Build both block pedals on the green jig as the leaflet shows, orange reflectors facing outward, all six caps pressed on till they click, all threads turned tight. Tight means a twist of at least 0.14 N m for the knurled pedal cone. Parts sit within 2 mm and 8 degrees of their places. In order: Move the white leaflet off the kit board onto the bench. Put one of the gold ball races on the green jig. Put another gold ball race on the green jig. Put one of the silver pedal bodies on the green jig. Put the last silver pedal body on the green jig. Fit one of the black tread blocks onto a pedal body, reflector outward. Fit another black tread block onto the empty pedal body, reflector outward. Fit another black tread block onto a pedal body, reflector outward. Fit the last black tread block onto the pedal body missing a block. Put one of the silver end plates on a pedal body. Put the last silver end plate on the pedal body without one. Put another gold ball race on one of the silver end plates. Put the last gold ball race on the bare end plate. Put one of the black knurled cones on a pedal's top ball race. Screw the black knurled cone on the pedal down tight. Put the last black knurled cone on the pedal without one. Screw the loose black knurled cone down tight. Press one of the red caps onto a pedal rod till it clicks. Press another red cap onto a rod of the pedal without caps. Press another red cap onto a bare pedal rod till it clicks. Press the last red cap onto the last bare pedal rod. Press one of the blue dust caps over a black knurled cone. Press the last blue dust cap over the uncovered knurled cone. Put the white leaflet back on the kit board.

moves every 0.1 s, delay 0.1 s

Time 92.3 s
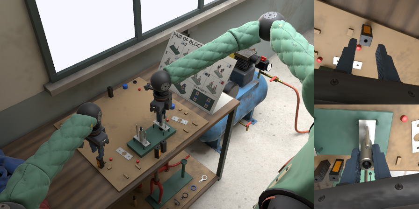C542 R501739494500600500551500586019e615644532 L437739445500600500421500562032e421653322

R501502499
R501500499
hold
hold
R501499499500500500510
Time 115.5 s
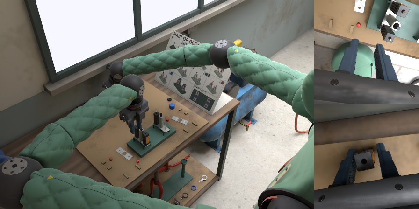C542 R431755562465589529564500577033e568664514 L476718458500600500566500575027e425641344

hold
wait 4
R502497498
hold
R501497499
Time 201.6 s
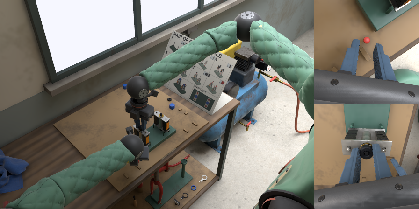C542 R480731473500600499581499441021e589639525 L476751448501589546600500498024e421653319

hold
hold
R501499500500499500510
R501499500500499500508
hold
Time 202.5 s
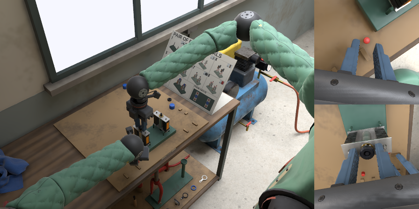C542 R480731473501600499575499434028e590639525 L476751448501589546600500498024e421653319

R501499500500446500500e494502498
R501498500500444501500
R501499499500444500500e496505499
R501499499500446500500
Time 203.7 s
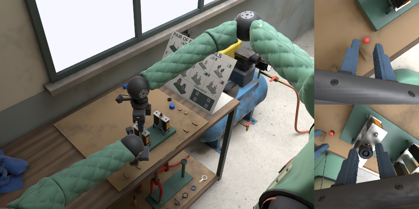C542 R480731473500600501493499600028e589640525 L476751448501589546600500498024e421653319

R501499499500445500500e494503498
R501499500500445500500
R500497500500445500500e497502499
R501498500500445500500
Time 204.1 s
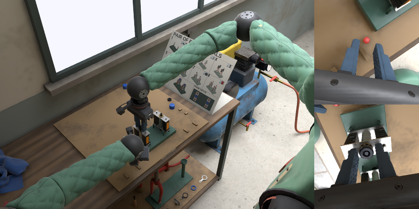C542 R480731473500600501422500563028e590640525 L476751448501589546600500498024e421653319

R501499499500445500500e496505499
R502499499500445500500
R501499499500444500500e496505499
R501499500500445500500e497502499
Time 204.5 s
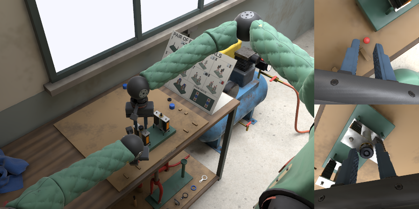C542 R480730473500600500401500485028e590640525 L476750448501589546600500498024e421653319

R500498500499445501500
R501498499499445500500e496506499
R502499500500444500500
R501498499500444501500e494503498
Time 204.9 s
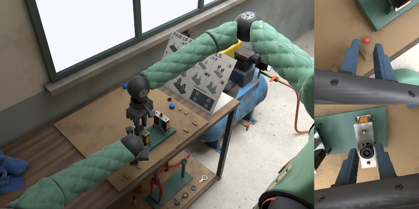C542 R480731473500600499443499418028e590640525 L476751448501589546600500498024e421653319

R501499499500444500500
R500498499500448500500e494504498
R501499500500467500500
hold
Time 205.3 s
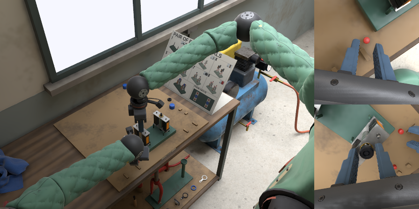C542 R480731473500600500526499403028e590640525 L476751448501589546600500498024e421653319

hold
R501499499500500500472
hold
hold
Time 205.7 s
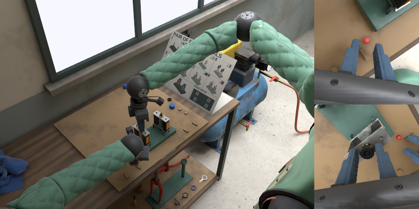C542 R480731473500600500530500405028e590640525 L476751448501589546600500498024e421653319

R501498500
R501498500500504501500
R501498500500523501500e497502499
R501498500500543500500
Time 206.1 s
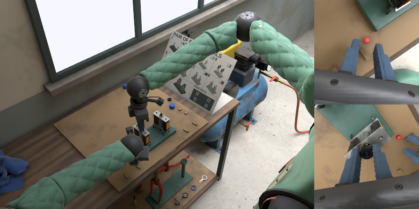C542 R480731473500600500528500404021e590640525 L476751448501589546600500498024e421653319

R501498500500553500500e496504499
R501498500500556500500
R501498500500556500500e494503498
R501498500500556500500
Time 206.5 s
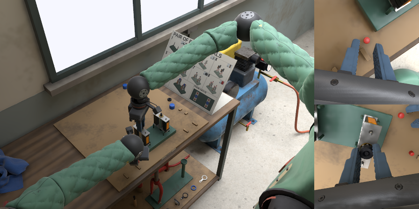C542 R480731473500600500458499409021e590640525 L476750448501589546600500498024e421653319

R501498500500555500500e497502499
R501498500500556500500
R501499500500556500500
R501499500500555500500e496503499
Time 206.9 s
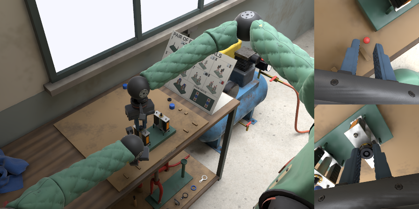C542 R480731473499600500402499479021e590640525 L476751448501589546600500498024e421653319

R501499500500555500500
R501499500500556499500e494501498
R501499500500555499500
R501499500500555500500
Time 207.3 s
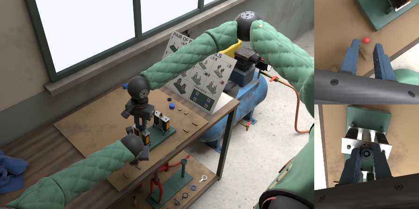C542 R480731473499600500413499549021e590639525 L476751448501589546600500498024e421653319

R501499500500555500500e496503499
R501499501500554500500
R501499500500556500500
R501499500500555500500e494505498
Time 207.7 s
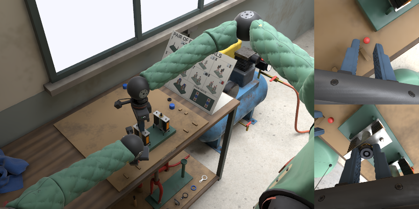C542 R480731473500600500477500597021e589639525 L476750448501589546600500498024e421653319

R501499500500555500500
R501499500500555500500e494504498
R501499500500555500500
R501499500500555500500e494503498
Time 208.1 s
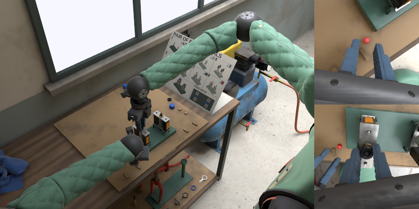C542 R480731473500600500556500583021e589640525 L476751448501589546600500498024e421653319

R501499500500555500500
R501499500500555500500e496505499
R501499500500554500500
R501499500500555500500e494504498
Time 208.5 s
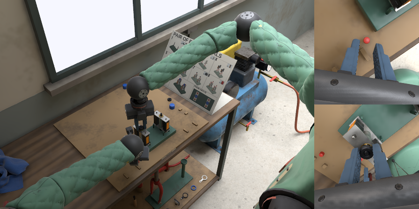C542 R480731473500600500599500516021e589640525 L476751448501589546600500498024e421653319

R501499500500556500500
R501499500500552500500e495501498
R501499500500531499500
R501499500500511499500
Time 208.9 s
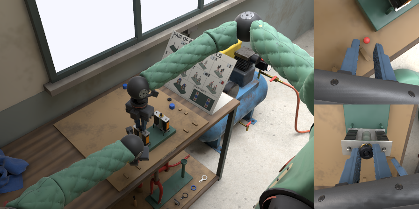C542 R480731473500600500580500440021e589639525 L476751448501589546600500498024e421653319

R501499500500502500500
hold
hold
R501499500500499500510
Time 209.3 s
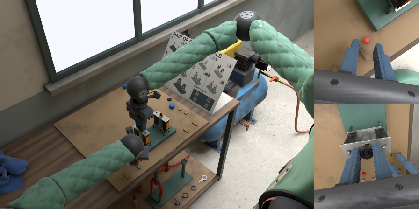C542 R480731473500600500573499432021e589639525 L476751448501589546600500498024e421653319

R501499500500499500508
hold
hold
hold
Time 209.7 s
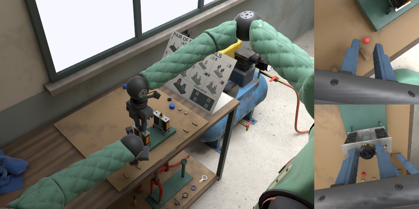C542 R479731473501600500574499432029e589639525 L476751448501589546600500498024e421653319

R502498499500494501500
R501497500500486501500
R501497500500469500500
R501498500500453500500e496503499
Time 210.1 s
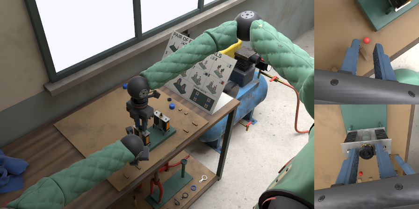C542 R480731473500600500580500440029e590639525 L476751448501589546600500498024e421653319

R501499499500446500500
R501498499500445500500e496504499
R501499499500444500500
R501498500500444500500e496505499
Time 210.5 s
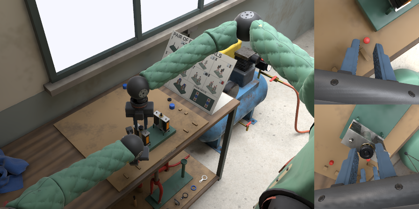C542 R480731473500600500598500521029e590640525 L476751448501589546600500498024e421653319

R501499500500444500500e494503498
R501498500500444500500
R501499499500445500500e496505499
R501499500500443500500
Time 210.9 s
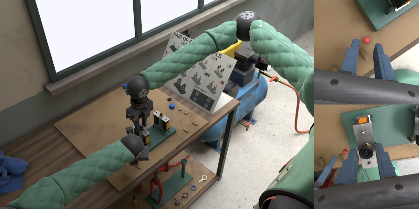C542 R480731473500600500560500580029e589640525 L476751448501589546600500498024e421653319

R501498500500445500500e497502499
R501499500500445500500
R500498499500444500500e496505499
R501498499500445500500e496503499
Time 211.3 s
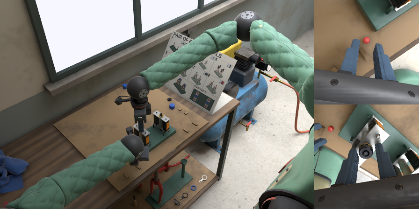C542 R480731473500600500471500596029e590640525 L476751448501589546600500498024e421653319

R501498500500444500500
R501499500500443500500e497503499
R501499500500443500500
R501499499500443500500e496504499
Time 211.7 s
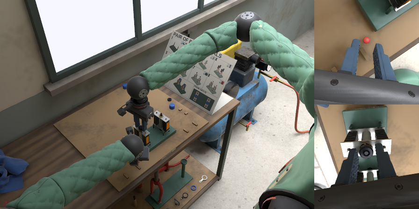C542 R480731473500600500415500553029e590640525 L476751448501589546600500498024e421653319

R501499499500444500500
R501498500500443500500e496504499
R502499500500445500500
R501498500500445500500e497502499
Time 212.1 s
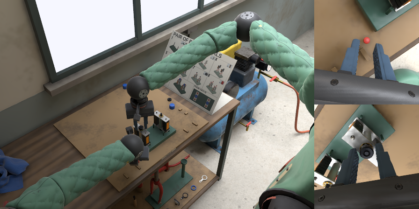C542 R480731473500600500404500471029e590640525 L476751448501589546600500498024e421653319

R501499499500444500500
R500498499500444500500e496504499
R501499500499445500500
R501498500500448500500e496504499
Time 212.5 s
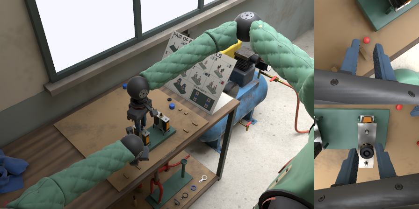C542 R480731473500600500456500410029e590640525 L476751448501589546600500498024e421653319

R502499500500468500500
R501498499500487501500
hold
R500498499500500500471
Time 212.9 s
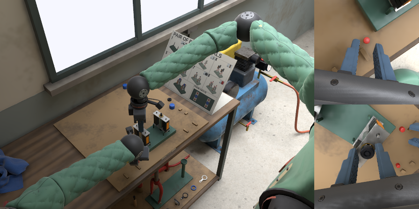C542 R480731473500600500505500400029e590640525 L476751448501589546600500498024e421653319

R500498500
hold
hold
R502499500500504500500
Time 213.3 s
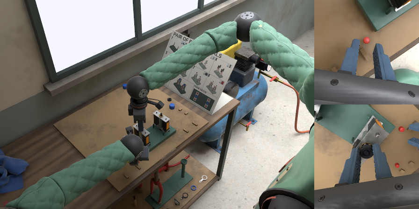C542 R479731473500600500505500400021e590640525 L476751448501589546600500498024e421653319

R502499500500522500500e497501499
R502499500500542500500
R501499500500551500500
R501499500500554500500e496505499
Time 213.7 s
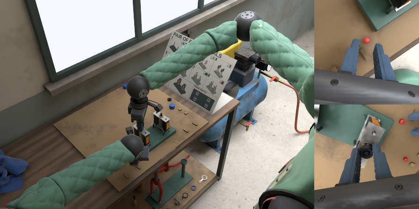C542 R479731473500600500475500403020e590640525 L476751447501589546600500498024e421653319

R501499500500553500500
R502499500500553500500e494503498
R502499500500552500500
R501499500500553500500e494504498
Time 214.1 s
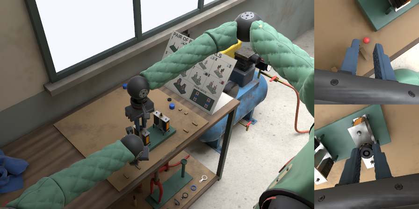C542 R480731473500600500413500450020e590640525 L476751448501589546600500498024e421653319

R501499500500553500500
R501499500500552500500e494504498
R501499500500553499500
R501499500500553499500e494502498
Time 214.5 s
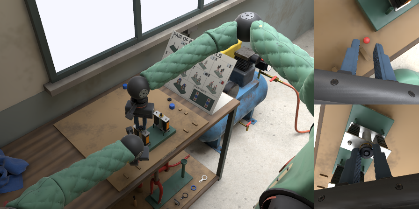C542 R480731473500600500404500527020e590640525 L476751448501589546600500498024e421653320

R501499500500553500500
R501499500500553500500e495502498
R501499500500553500500
R501499500500553500500
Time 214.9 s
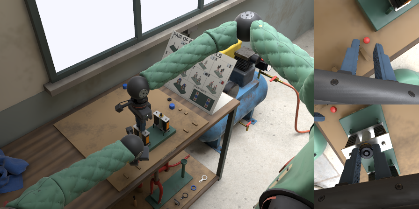C542 R480731473500600500450500587020e590639525 L476751448501589546600500498024e421653319

R501499500500553500500e496503499
R501499500500553500500
R501499500500554500500
R501499500500553500500e494504498
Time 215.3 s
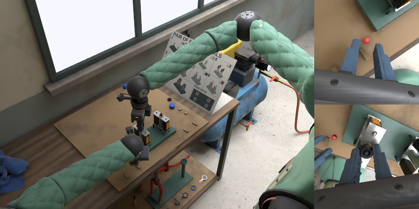C542 R480731473500600500526500596020e590640525 L476750448501589546600500498024e421653319

R501499500500554500500
R501499500500554500500
R501499500500552500500e494505498
R501499500500553499500
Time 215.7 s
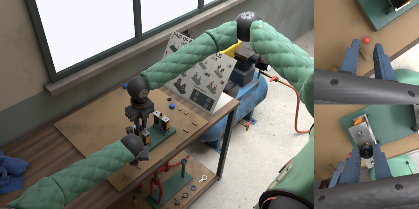C542 R480731473500600500591500541020e590640525 L476751448501589546600500498024e421653319

R501499500500554499500e494502498
R501499501500552500500
R501499501501553500500e494504498
R501499501501550500500
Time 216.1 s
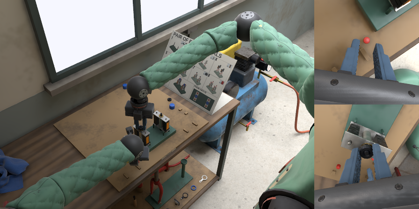C542 R480731473500600499597500474020e590640525 L476751448501589546600500498024e421653319

R501499500500531500500e494503498
R501499500500512500500
hold
hold
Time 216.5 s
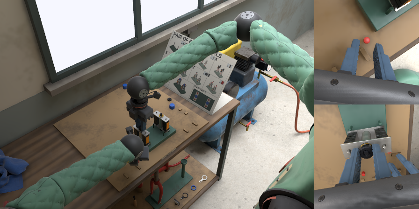C542 R479731473500600500573500432020e589640525 L476751448501589546600500498024e421653319

R502499500500500500510
R502499500500500500508
hold
R501499500
